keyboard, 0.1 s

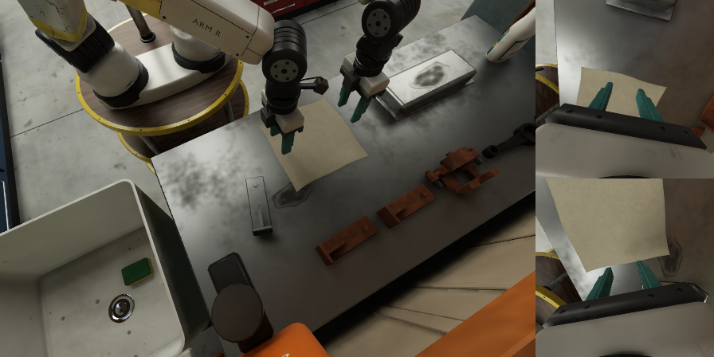R 20 549 347, 0 100 0, 45 0 -89, 52. L 211 549 443, 0 100 0, 46 0 -89, 52. Camera 629, -2 92 40, 100 3 0

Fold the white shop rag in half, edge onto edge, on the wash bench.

R> d1 f12 L> f12 w1
